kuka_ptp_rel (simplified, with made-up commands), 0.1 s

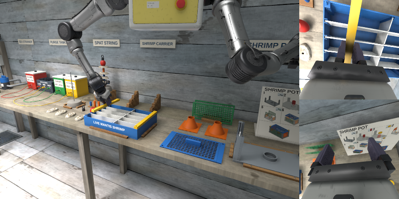R joints -41 6 70 123 71 -62 145, 132 -595 408, 76 -22 -61, -28 -96 -1, 94. L joints 30 67 -120 102 -47 -39 -56, 175 402 129, 47 -14 -87, -28 -96 0, 21. Torso joints 672. Base. Camera -882 -106 532, 93 19 -32, 20 -98 0

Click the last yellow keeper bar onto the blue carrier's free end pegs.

R: PTP_REL {A1 -0.03, A2 -0.01, A3 0.03, A4 -0.02, A5 0.04, A6 0.00, A7 -0.05}
L: PTP_REL {A1 -0.08, A2 0.94, A3 0.79, A4 -2.51, A5 -3.49, A6 2.61, A7 3.95}
L: GRIP(0.1)
